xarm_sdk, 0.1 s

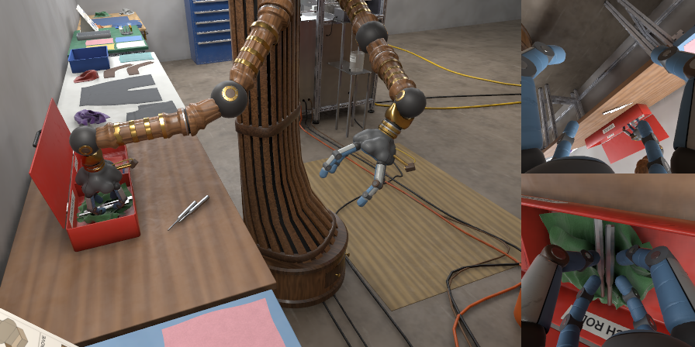R -309 -818 889, -25 23 -94, 13 -96 -27, 41, tips 0 -30 179, 30 0 179, 0 30 179, -30 0 179. L 406 -547 990, -44 -39 -81, 69 -72 -2, 160, tips 0 89 179, 90 0 179, 0 -90 179, -90 0 179. Base. Camera 643 -1505 1599, -41 76 -51, 89 46 -3
right.set_servo_cartesian([-309.4, -818.0, 888.6, -164.2, 12.1, 11.0])
right.set_gripper_position(177)
right.move_thumb(0.0, -30.0, 179.0)
right.move_index(29.7, 0.2, 179.0)
right.move_middle(-0.2, 30.3, 179.0)
right.move_ring(-30.1, -0.1, 179.1)
left.set_servo_cartesian([406.5, -547.1, 990.2, -178.3, 36.0, 45.0])
left.set_gripper_position(695)
left.move_thumb(0.0, 89.4, 178.5)
left.move_index(89.6, 0.1, 178.9)
left.move_middle(0.0, -89.9, 178.7)
left.move_ring(-90.1, 0.0, 179.1)
base.move(0.0, 0.0, 0.0)

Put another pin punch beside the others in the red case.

right.set_servo_cartesian([-308.4, -819.6, 902.6, -164.2, 12.1, 11.0])
right.set_gripper_position(185)
right.move_thumb(0.0, -30.7, 178.9)
right.move_index(31.2, 0.2, 178.7)
right.move_middle(-0.2, 30.8, 179.1)
right.move_ring(-31.7, 0.1, 178.8)
left.set_servo_cartesian([406.7, -547.1, 990.1, -178.4, 36.0, 45.0])
left.set_gripper_position(694)
left.move_thumb(0.0, 89.6, 178.5)
left.move_index(90.2, 0.1, 178.4)
left.move_middle(0.0, -89.4, 178.5)
left.move_ring(-90.2, 0.0, 178.5)
base.move(-0.1, 0.0, 0.0)
